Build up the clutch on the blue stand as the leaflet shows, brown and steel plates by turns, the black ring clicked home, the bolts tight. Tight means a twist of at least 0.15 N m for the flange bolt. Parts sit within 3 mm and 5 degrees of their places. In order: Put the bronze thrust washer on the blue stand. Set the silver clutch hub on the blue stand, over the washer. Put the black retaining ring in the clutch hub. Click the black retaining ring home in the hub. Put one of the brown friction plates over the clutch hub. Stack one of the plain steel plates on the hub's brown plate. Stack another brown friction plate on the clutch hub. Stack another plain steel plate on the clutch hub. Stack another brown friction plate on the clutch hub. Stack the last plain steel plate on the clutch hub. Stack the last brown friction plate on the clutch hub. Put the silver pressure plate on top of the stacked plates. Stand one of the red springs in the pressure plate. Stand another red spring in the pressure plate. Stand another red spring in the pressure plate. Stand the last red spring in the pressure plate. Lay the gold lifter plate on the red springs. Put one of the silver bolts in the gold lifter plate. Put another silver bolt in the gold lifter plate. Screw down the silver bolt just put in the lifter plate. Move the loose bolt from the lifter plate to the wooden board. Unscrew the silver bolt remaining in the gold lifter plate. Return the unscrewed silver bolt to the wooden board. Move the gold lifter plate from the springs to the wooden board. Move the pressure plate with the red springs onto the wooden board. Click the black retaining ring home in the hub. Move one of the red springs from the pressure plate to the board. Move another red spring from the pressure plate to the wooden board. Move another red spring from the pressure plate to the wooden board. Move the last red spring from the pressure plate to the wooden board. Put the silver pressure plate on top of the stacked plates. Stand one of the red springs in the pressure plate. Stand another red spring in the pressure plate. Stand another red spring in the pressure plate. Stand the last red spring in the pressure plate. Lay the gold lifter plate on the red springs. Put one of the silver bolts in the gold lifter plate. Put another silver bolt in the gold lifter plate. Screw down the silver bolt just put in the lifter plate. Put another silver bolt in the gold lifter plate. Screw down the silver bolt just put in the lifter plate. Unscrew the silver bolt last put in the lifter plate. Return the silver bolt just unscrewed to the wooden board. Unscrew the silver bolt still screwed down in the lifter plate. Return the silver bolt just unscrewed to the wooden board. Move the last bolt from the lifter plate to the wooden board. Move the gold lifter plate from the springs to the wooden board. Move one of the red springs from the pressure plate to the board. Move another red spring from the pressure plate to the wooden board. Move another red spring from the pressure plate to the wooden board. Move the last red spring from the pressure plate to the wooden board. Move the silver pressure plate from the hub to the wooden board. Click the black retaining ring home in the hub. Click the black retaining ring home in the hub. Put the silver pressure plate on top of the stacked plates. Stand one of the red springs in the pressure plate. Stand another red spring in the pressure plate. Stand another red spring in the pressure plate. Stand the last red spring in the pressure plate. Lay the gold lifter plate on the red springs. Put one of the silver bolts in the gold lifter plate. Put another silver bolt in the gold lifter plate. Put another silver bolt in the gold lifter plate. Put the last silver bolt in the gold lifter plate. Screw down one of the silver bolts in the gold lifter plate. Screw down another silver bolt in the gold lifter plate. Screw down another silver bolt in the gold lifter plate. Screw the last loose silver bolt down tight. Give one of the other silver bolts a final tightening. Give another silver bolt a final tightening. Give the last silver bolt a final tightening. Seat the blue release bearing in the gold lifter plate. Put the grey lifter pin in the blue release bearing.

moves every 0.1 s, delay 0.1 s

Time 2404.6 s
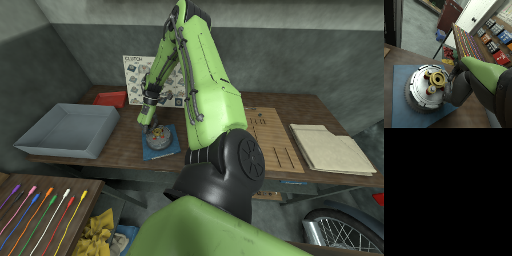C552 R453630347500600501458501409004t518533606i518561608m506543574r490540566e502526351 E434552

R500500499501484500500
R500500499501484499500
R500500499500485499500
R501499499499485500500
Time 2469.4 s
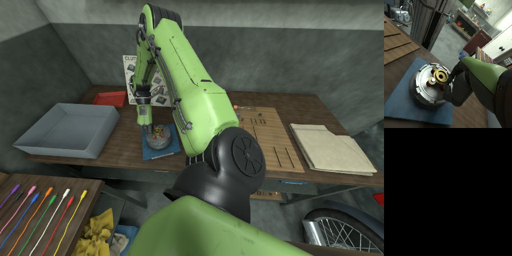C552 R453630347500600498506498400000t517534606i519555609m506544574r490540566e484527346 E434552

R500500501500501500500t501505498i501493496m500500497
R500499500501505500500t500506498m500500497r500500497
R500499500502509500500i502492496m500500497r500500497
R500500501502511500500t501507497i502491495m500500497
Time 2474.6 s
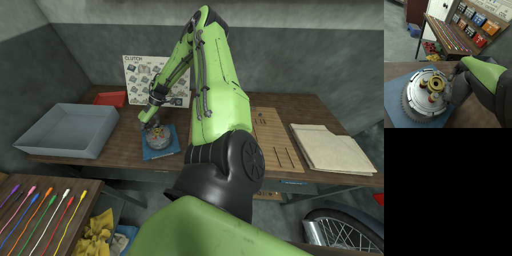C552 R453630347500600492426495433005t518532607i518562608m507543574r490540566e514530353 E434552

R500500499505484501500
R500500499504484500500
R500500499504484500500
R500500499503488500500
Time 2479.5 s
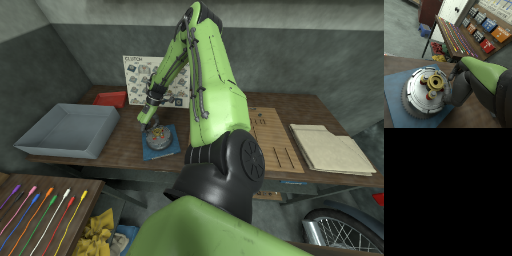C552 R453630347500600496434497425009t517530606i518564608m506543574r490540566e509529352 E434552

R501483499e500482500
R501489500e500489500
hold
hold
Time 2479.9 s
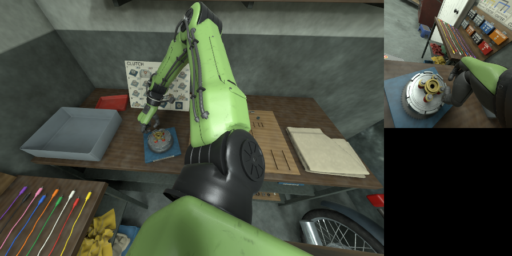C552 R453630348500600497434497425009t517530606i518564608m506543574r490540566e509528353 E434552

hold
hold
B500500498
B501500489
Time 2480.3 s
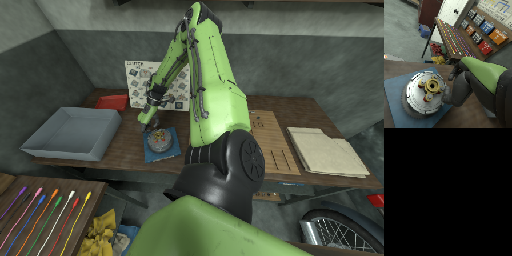C552 R453630348500600496434497425009t517530606i518564608m506543574r490540566e509528352 E434552

B504500475
B505500465
B504500468
B502500482
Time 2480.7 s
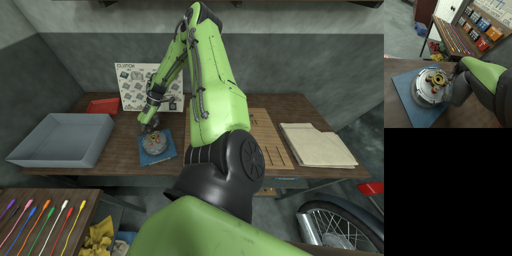C552 R453630348500600496434497425009t517530606i518564608m506543574r490540566e508528352 E434552

hold
hold
hold
hold
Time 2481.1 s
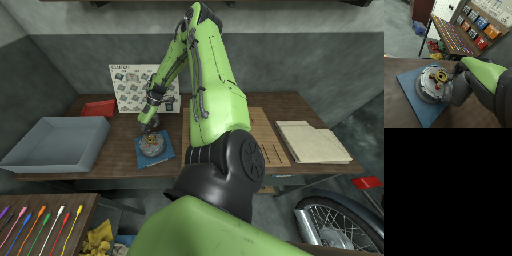C552 R453630348500600496434497425009t517530606i518564608m506543574r490540566e509528353 E434552

hold
hold
hold
R500498495500497500500
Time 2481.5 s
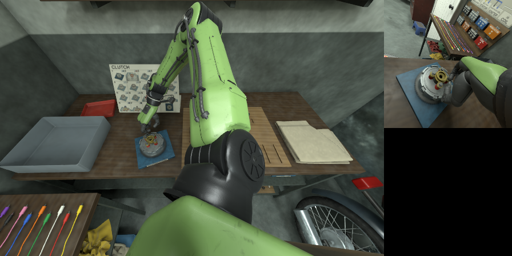C552 R453630348500600496434497425009t517530606i518564608m506543574r490540566e509528352 E434552

R501497490499493500500
R502497483498489500500
R504499479498487500500
R505501479498487500500
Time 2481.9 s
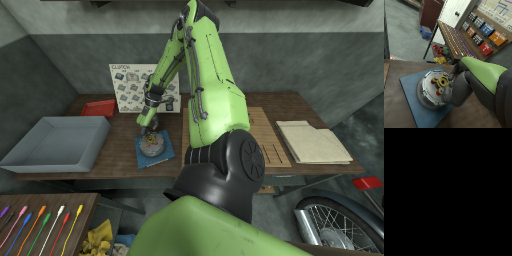C552 R453629342500600495444496417009t517530606i518564608m506543574r490540566e507527352 E434552

R506502482499489500500
R505503487499492500500
R504504492500494500500
R503503495500496500500
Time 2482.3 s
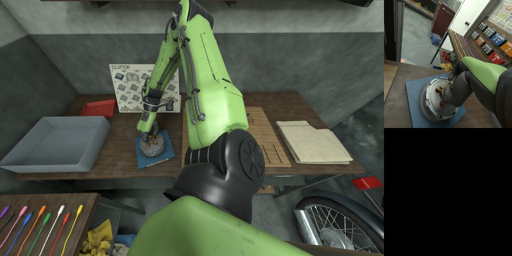C552 R456630335501600493457495410009t517530606i518564608m506543574r490540566e503526351 E434552

R502502497500497500500
hold
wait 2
R500501500
R500504500e501505500
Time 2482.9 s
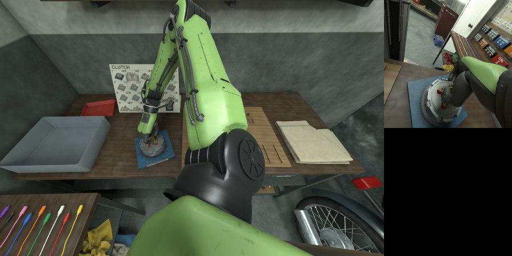C552 R456631334501600494460495408009t517530606i518564608m506543574r490540566e502526351 E434552

R500506499e501507500
R500504500
hold
hold
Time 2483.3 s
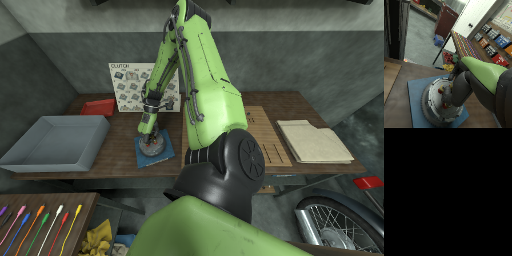C552 R456631334501600493460495408009t517530606i518564608m506543574r490540566e502526351 E434552

hold
hold
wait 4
R500504499502500501500t500501500i500498500
R500508499503500501500t500504499i500496499m500500498r500500498
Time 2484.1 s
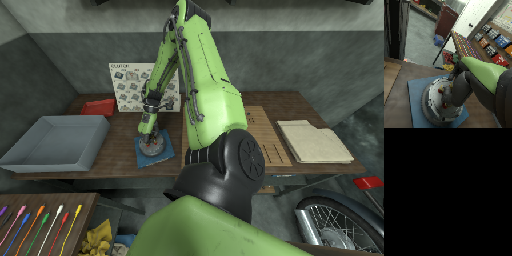C552 R457631334501600494460495408009t517530606i518564608m506543574r490540566e502526351 E434552

R500509499503500501500t500501500i500498500m500500499r499500500
R499506500503500500500i500501500m500500501r500500501
R499503500m500500501r500500501
hold
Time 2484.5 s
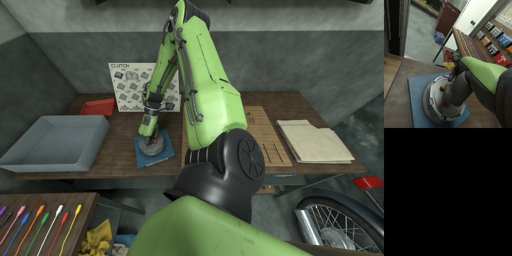C552 R456634334500600498460498408006t517532606i518562608m506543573r490540566e501526351 E434552

hold
hold
R501500500501494501500t500501500i500499500
R501500500501488501500t500504499i500496499m500500499r500500498
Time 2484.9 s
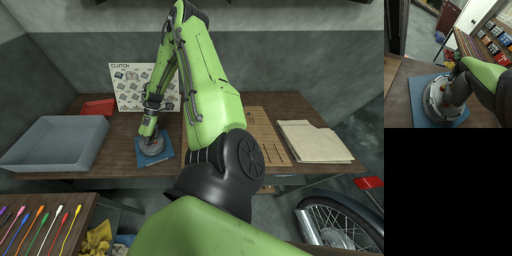C552 R456635334500600499461499408007t517531606i518563608m506543574r490540566e500526351 E434552

R500500499500486500500t500501500i500499500m500501500r500500499
R500500499500486500500t500504499i500497499m500500499r500500499
R500500500500486500500t500499500i500499500m500500501r500500501
R501499500500486500500t501503499i501496499m500500499r500500499
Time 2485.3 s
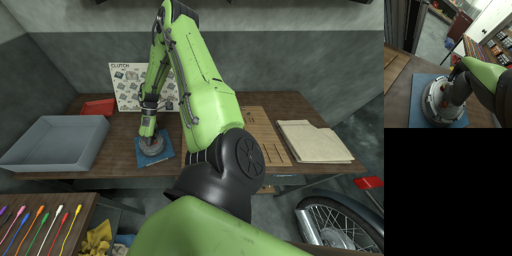C552 R457635334500600499481499402003t517534605i518561607m506544573r490540565e494526349 E434552

R500500499499486500500t500498501i500501501m500500501r500500501
R500500499498485500500
R500500500498485500500
R500500500498487500500
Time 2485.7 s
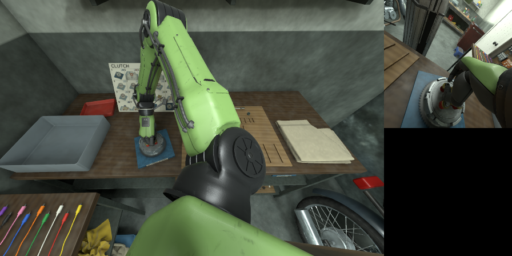C552 R457635334500600497503497400004t518533606i518561608m506543574r490540566e487526346 E434552

R500500500498492500500
hold
hold
Rt500504500i500496500
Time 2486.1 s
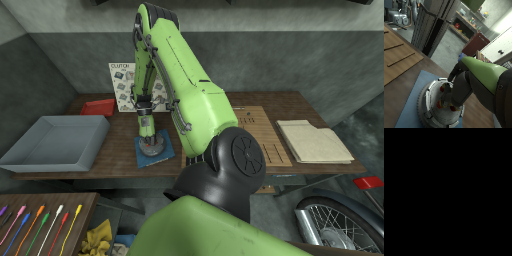C552 R457635334500600495513495401005t518533606i518561608m506543574r490540566e482526345 E434552

Rt500505500i500495500
Ri501495500
Ri501495500
Rt500497500i500499500
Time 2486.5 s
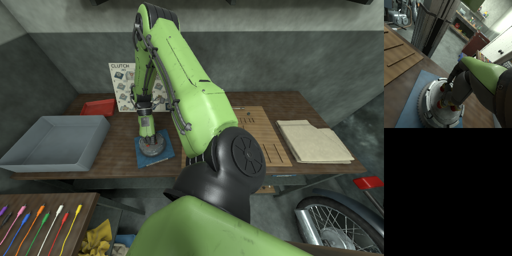C552 R457635334500600495513495401000t518536607i519557608m506543574r490540566e482526345 E434552

Rt500500499i500497498m500500499r500500499
Rt501503497i501495496m500500497r500500497
R500500500t501506496i502493495
Rm500500497r500500497
Rt500507497i501492496m500500497r500500497
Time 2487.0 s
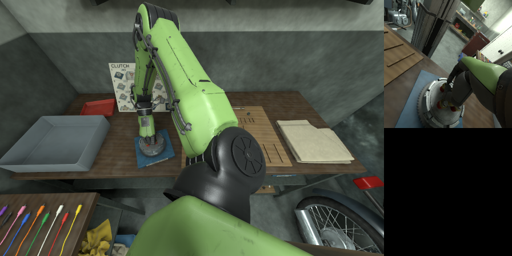C552 R457635334500600495513495401000t518535606i519556608m506543572r490540563e482526345 E434552

Rm500500497
Rm500500497r500500497
R500500500500501500500m500500497r500501497
R500500500502507500500
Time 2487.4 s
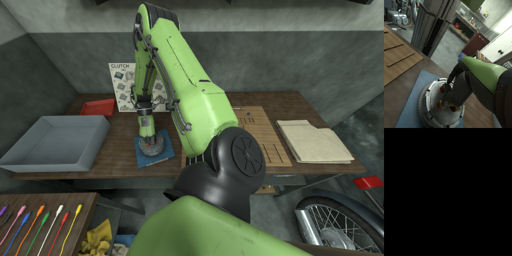C552 R457635334500600495513495401000t517535606i519556608m507544568r490540560e482526345 E434552

R499500500503514500500m500500497r500501498
R500500501503516500500
R500500501502517500500m500501497r500501498
R499500501501517500500
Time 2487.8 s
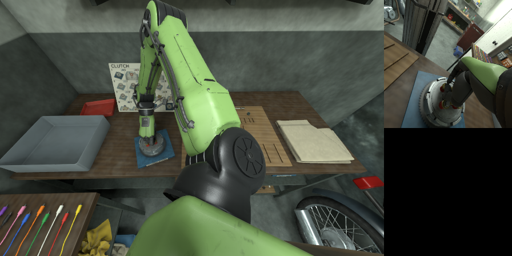C552 R457635334500600498497498400000t517535606i519556608m507544565r490542557e488526347 E434552

R500500501500517500500
R500500501500517500500
R499500501499517500500
R500500501498516500500
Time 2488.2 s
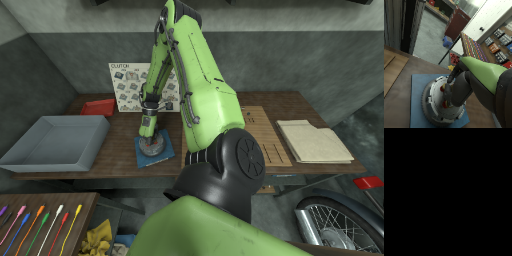C552 R457635334500600499471499404000t517535606i519556608m507545563r490542556e497526350 E434552

R500500501498516499500
R499500501497517499500
R500500501496517499500
R500500502495516499500
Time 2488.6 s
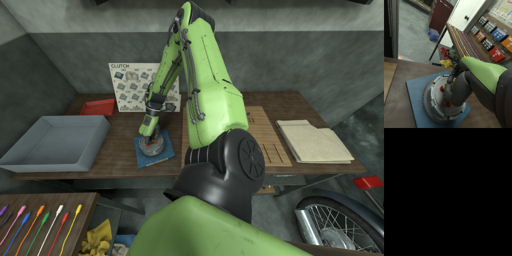C552 R456635335500600496448497415000t518535606i519556608m507545563r490542556e506528352 E434552

R500500501495516498500
R500500501495516498500
R500500501495515498500t501506497i501494496r500501500
R500500501496509499500t500502499i500498499r500501500
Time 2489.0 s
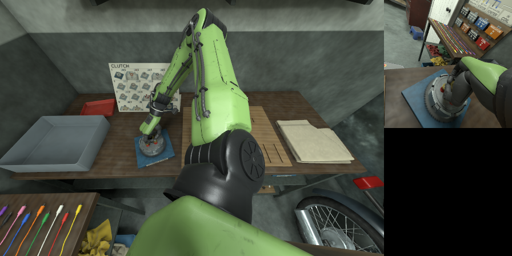C552 R457635335501599488429492430000t517535606i519556608m507545563r490542556e514531354 E434552

Rt500499500i500501500r500499500
Rt500497500i500502500r500499500
R500500500500500500500t500496500i500504500
R500500500t500498500i499505500m500499503r500499502
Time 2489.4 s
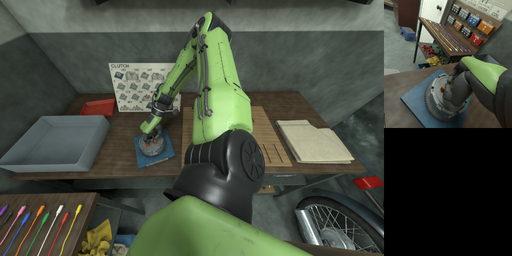C552 R457635335501599485423491436001t517535606i518557608m507545563r490542556e517533354 E434552

Rm500500506r500499505
Rm500498507r500499505
Rm500500506r500499506
Rm500500505r500499505
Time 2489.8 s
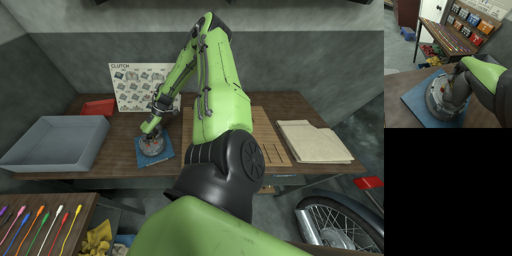C552 R457635335501599485423491437005t517533606i518562608m507544568r490541560e517533354 E434552

Rr500500504
hold
Rm500500502r500500501
R500500499501499500500
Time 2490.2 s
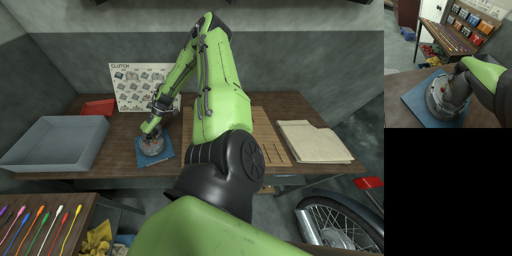C552 R457635335501599485423491436005t517533606i518562608m507544573r490541565e517533354 E434552

R500500499503493500500
R500500499505487501500
R499500499506484502500
R500500498505484502500
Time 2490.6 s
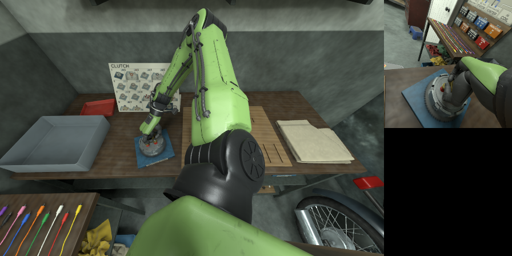C552 R457635335501600490432493427005t517533606i518562608m507543574r490540566e513531353 E434552

R500500499504484501500
R500500499504483501500
R500500499503483501500
R500500499503484501500
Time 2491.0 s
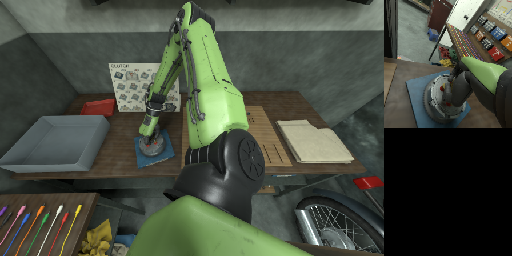C552 R457635334500600497453497412005t517533606i518562608m507543574r490540566e505528352 E434552

R500500499502484500500
R500500499501483500500
R500500500501483500500
R500500500500484500500
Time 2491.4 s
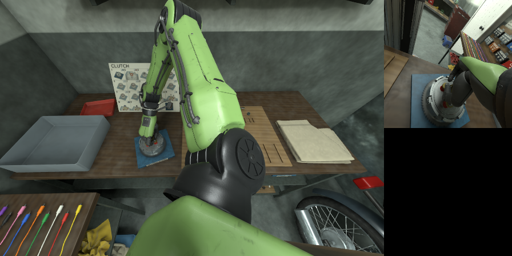C552 R457635334500600500476500403005t517533606i518562608m507543574r490540566e496526349 E434552

R500500499499484500500
R500500499498483500500
R501500500497483500500
R500500500497485500500
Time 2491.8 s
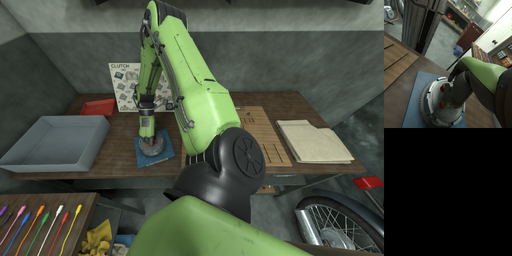C552 R457635334500600498502498400005t517533606i518562608m507543574r490540566e487526347 E434552

R500500499498491500500
hold
hold
Rt500504500i501495499
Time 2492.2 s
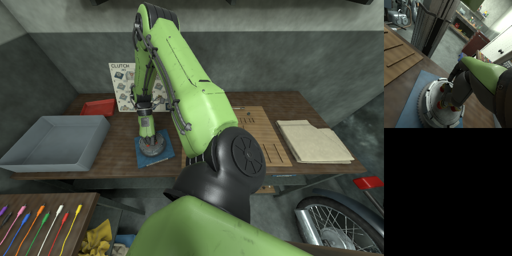C552 R457635334500600495513495401005t517533606i518562608m507543574r490540566e482526345 E434552

Ri501494499
hold
Rt500498500i500495500
R500500500i500499500
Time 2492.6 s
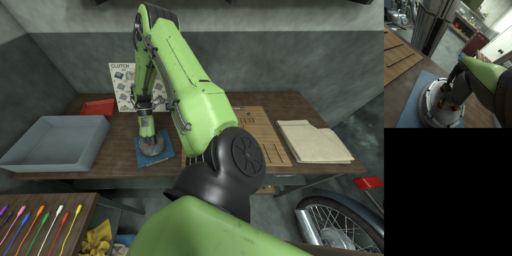C552 R457635334501600495513495401000t517535606i519557608m507543574r490540566e482526345 E434552

Rt500501499i500498499m500500499
Rt501505497i501495496m500500497r500500497
Rt501507497i501494496
Rm500500497r500500497
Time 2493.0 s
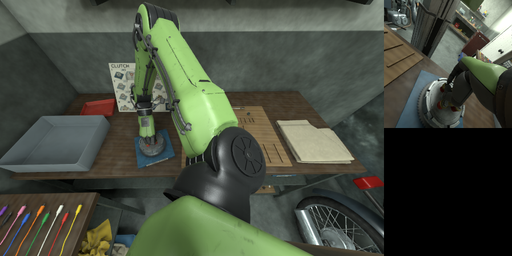C552 R457635334501600495513495401000t518535606i519556608m507543573r490540564e482526345 E434552

Rt501507497i502492496m500500497r500500497
Rm500500497
Rm500500497r500500497
R500500500500501500500t500507497m500500497r500501497
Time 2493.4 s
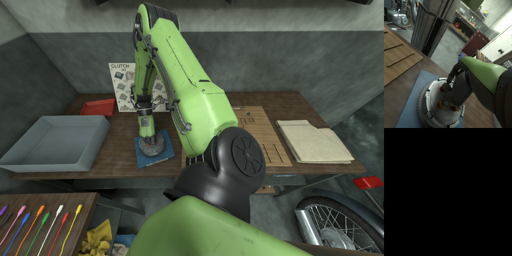C552 R457635334501600495513495401000t518535606i520556608m507544569r490540561e482526345 E434552

R500500500501506500500
R500501500503512500500m500500497r500501498
R500501500503516500500
R500500501502516500500m500500497r500501498
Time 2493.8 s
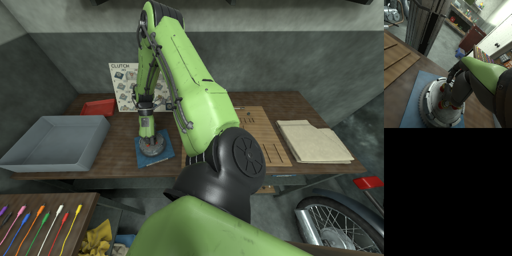C552 R457635334500600498501498400000t518535606i520555608m507544566r490541558e485526346 E434552

R500500501501516500500
R500501501500516500500
R500501501500516500500m500501499r500501499
R500501501499516500500
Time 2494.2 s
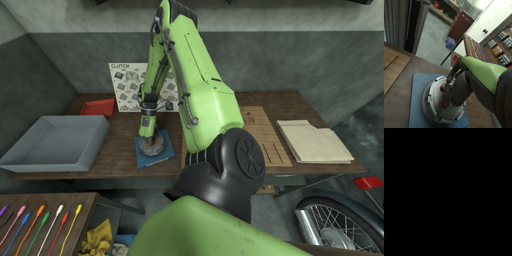C552 R457635334500600500477500403000t518535606i520556608m507544563r490542556e493526349 E434552

R500500501499516500500
R500500501498516500500
R500501501497516499500
R500501501497516499500
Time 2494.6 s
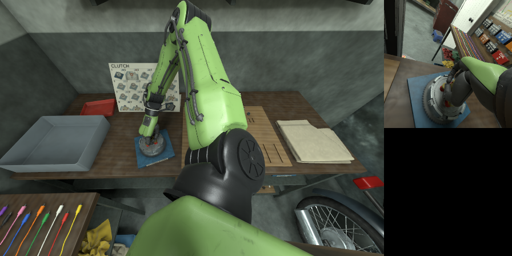C552 R457635335500600497454498411000t518535606i520556608m507545563r490543555e502527351 E434552

R500500501497515499500
R501500501496515499500
R501501501495516498500
R500501501495515498500t500506497i500494497
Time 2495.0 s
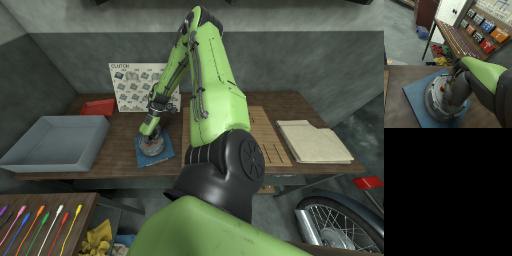C552 R457635335501600491435494425000t518535606i520556608m507545563r490543555e510530353 E434552

R500500501497509499500t500502499i500498499
Rt500499500i500501500
Rt500497500i500502500
Rt500496500i500504500
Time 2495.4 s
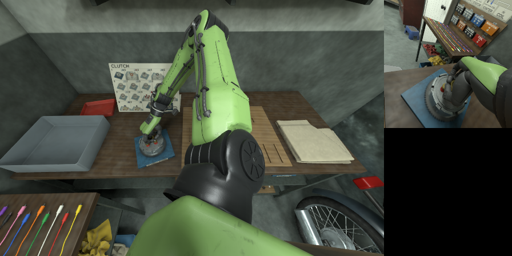C552 R457635335501599488426493433000t518535606i520556608m507545563r490543555e514532354 E434552

Rt500498500i500505500m500500502r500499502
Ri499504500m500499506r500499505
Rr500498507
Rm500500506r500498507
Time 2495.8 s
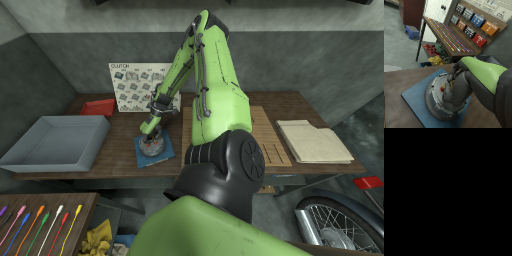C552 R457635335501599488426493433005t518533606i519561608m507544566r490542559e514532354 E434552

Ri499500499m499500506r500499505
Rr500499503
Rr500500502
hold
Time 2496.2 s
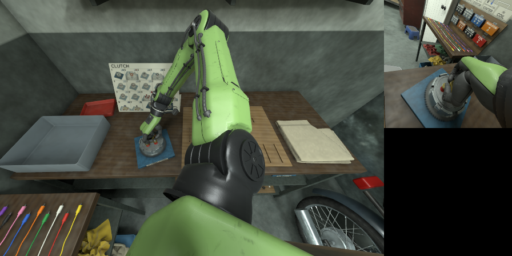C552 R457635335501599488427493433005t518533606i518562607m506543573r490540565e514532354 E434552

R500500500500499500500m500500501
R500500499502493501500
R500500499504487502500
R500500499505485502500
R500500499504484502500
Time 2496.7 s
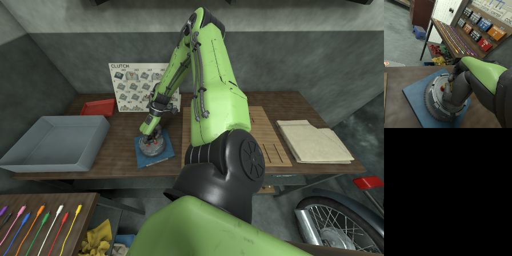C552 R457635335501600492436494424005t518533606i518562607m506543574r490540566e511531353 E434552

R500500499504484501500
R500500499503485501500
R500500499503485501500
R500500499502484500500
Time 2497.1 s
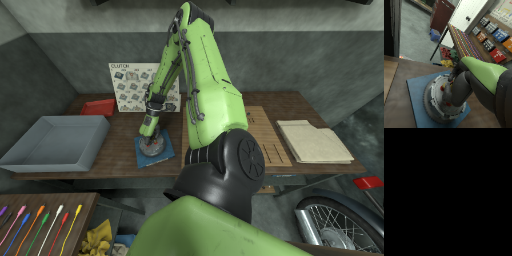C552 R457635335500600497455498411005t518533606i518562607m506543574r490540566e504528352 E434552

R500500499501484500500
R500500499501484500500
R500500499500484500500
R500500499500484500500
